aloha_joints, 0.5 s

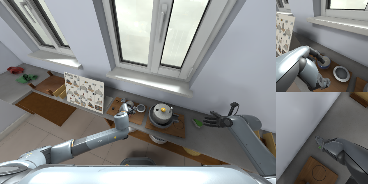R joints -32 46 13 117 54 -64 110, 406 -455 180, 50 64 -58, 1 -68 -73, 9, tips 71 87 86, 30 109 119, 6 116 126, -18 110 120. L joints 13 39 -65 113 -19 -68 131, 478 50 156, 31 -47 -82, -79 -61 5, 30, tips 17 -15 123, 26 -78 125, 6 -44 74, -13 -40 67. Torso joints 773. Base. Head 0 50. Camera 127 0 783, 64 0 -77, 0 -100 0
[0.222, 0.689, -1.136, 1.972, -0.331, -1.180, 2.294, 0.31, 0.017, -0.015, 0.123, 0.026, -0.078, 0.125, 0.006, -0.044, 0.074, -0.013, -0.040, 0.067, -0.554, 0.803, 0.233, 2.047, 0.949, -1.109, 1.923, 0.09, 0.071, 0.087, 0.086, 0.030, 0.109, 0.119, 0.006, 0.116, 0.126, -0.018, 0.110, 0.120, 0.773, 0.000, 0.000, 0.000, 0.002, 0.873]

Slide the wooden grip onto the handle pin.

[0.044, 0.756, -0.999, 1.884, -0.444, -1.049, 2.615, 0.31, 0.017, -0.015, 0.123, 0.026, -0.078, 0.125, 0.006, -0.044, 0.074, -0.013, -0.040, 0.067, -0.554, 0.804, 0.233, 2.047, 0.949, -1.110, 1.924, 0.10, 0.071, 0.087, 0.086, 0.029, 0.109, 0.119, 0.006, 0.116, 0.126, -0.018, 0.110, 0.120, 0.772, 0.000, 0.000, 0.000, 0.005, 0.872]
